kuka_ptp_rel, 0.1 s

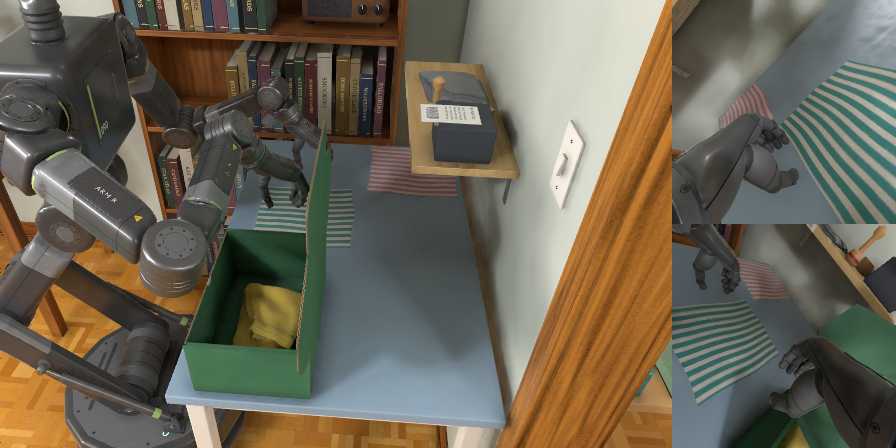R joints 65 30 -75 120 40 -83 58, 415 -22 926, -1 -1 -100, 91 42 -1, 38, tips 15 20 124, 21 74 126, 4 73 125, -12 74 122, -28 76 109. L joints 15 23 -5 110 27 -84 1, 466 257 833, -3 0 -100, -98 22 3, 40, tips 15 -19 125, 21 -74 125, 4 -75 125, -13 -75 122, -27 -77 109. Torso joints 310. Base. Camera 526 -984 1623, 1 78 -62, 100 0 1

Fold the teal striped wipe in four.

R: PTP_REL {A1 -0.93, A2 -2.15, A3 -0.64, A4 -2.00, A5 -2.38, A6 -0.92, A7 2.61}
R: GRIP(37.8)
L: GRIP(39.9)
